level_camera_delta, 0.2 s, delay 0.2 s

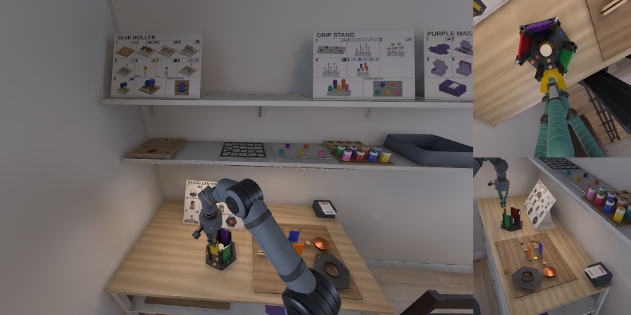R -116 739 494, -1 100 0, 99 1 13, 9. Base. Camera 918, 0 47 88, 100 0 0

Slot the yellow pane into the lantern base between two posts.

R500556500500500501491
